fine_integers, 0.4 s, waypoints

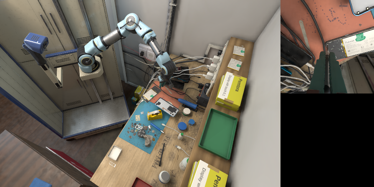R 640 -419 73, -1 22 -97, -100 -4 0, 7. Camera 317 -1052 970, 14 56 -82, 96 -28 -3
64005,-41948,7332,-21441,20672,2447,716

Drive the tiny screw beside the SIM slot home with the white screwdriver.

63556,-41860,7127,-14586,25606,1757,0
